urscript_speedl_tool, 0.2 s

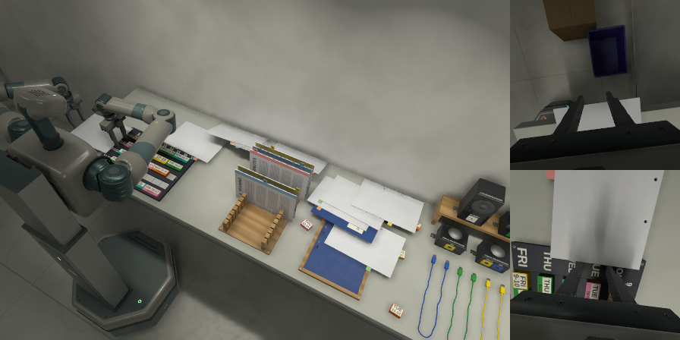R -699 1354 1304, 2 100 0, 48 -1 88, 54. L -980 1372 1457, -1 100 1, 48 0 88, 54. Base. Camera 1387, 1 77 63, 100 -2 0

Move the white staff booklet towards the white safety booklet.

speedl(in_tool([0.001, -0.001, -0.072, 0.00, 0.00, 0.00]), a=5) # right
rq_move(148) # right
speedl(in_tool([-0.003, -0.002, -0.072, 0.00, 0.00, 0.00]), a=5) # left
rq_move(148) # left
set_base([0.000, 0.000, 0.00])
